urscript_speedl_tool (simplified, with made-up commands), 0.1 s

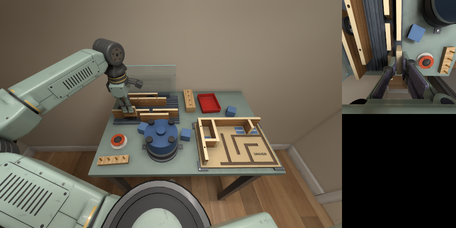R -191 432 418, 0 100 0, 2 0 -100, 11. Base. Head -14 49. Camera 543, 0 75 66, 100 0 0

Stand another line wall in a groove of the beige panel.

speedl(in_tool([0.140, 0.037, -0.140, 0.00, 0.00, 0.00]), a=5)
rq_move(255)
set_base([0.000, 0.000, 0.00])
set_head([0.00, 0.00])
